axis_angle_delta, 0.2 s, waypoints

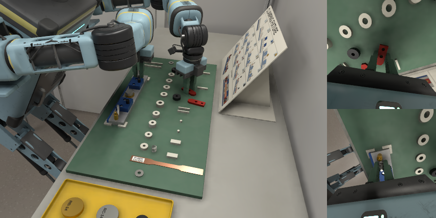R 363 105 866, 0 0 -100, 100 0 0, 13. L 565 88 845, 0 0 -100, 59 80 0, 22. Base. Camera 633 -755 1385, -15 78 -61, 98 21 3

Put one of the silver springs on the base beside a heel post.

right position: 0.0 0.0 0.0; gripper: 2.8
left gripper: 0.0
base: 0.0 0.0 0.0
